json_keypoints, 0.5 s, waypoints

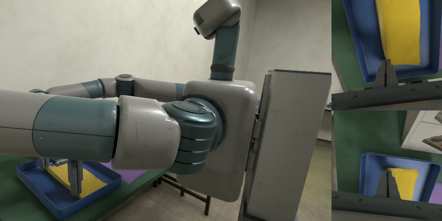R 660 132 39, -1 -1 -100, -19 -98 1, 2. L 433 176 38, 0 0 -100, -19 -98 0, 2. Base. Camera -27 553 448, 39 -89 -23, -90 -42 8
{"right": {"points": [660.5, 132.6, 158.8, 661.9, 142.8, 38.7, 657.5, 120.9, 38.9]}, "left": {"points": [433.5, 176.5, 158.2, 431.0, 165.4, 38.3, 435.3, 187.2, 38.2]}, "base": [0.0, 0.0, 0.000]}

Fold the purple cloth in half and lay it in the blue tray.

{"right": {"points": [666.5, 165.9, 146.4, 670.0, 185.3, 26.4, 662.3, 146.3, 26.4]}, "left": {"points": [440.0, 210.4, 146.3, 436.2, 191.2, 26.3, 443.8, 230.1, 26.4]}, "base": [0.0, -0.1, 0.000]}
